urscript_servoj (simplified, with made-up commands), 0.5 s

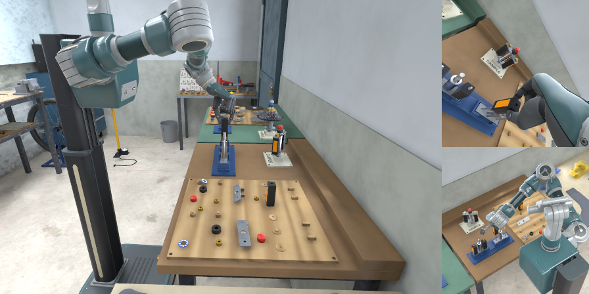R joints 108 14 -109 119 64 -90 101, 453 38 172, 2 -25 -97, 100 4 1, 9, tips 15 30 124, 15 63 125, 6 44 63, -10 42 56, -22 42 51. Torso joints 728. Base. Camera 498 -869 440, -6 92 -38, 100 7 1
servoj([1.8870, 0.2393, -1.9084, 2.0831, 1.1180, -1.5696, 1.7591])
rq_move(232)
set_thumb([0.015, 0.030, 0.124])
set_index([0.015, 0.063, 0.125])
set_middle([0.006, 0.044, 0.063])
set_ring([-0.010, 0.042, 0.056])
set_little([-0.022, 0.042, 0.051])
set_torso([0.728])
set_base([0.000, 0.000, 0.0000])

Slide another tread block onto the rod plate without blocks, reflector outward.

servoj([1.8432, 0.2292, -1.9428, 2.0768, 1.0642, -1.5591, 1.7851])
rq_move(255)
set_thumb([0.017, 0.050, 0.118])
set_index([0.018, 0.044, 0.119])
set_little([-0.021, 0.041, 0.051])
set_base([0.000, 0.000, 0.0001])
